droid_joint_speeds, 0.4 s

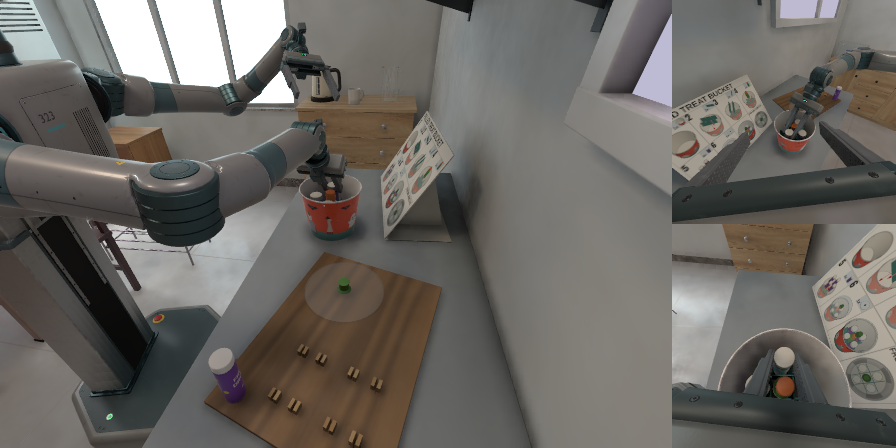R joints 83 20 -89 85 -95 49 -3, 718 88 122, 24 57 -79, 92 -38 0, 34. L joints 65 49 -30 87 -72 83 -26, 691 270 352, 27 -81 -52, -89 -41 18, 128. Torso joints 678. Base. Camera 676 -727 544, 5 82 -57, 100 -8 -3

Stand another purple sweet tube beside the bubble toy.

[-0.02, 0.00, 0.00, -0.01, -0.01, -0.01, -0.01, 0.81, 0.00, 0.00, 0.00, 0.00, 0.00, 0.00, 0.00, 0.00, 0.000, 0.000, 0.000, 0.000]
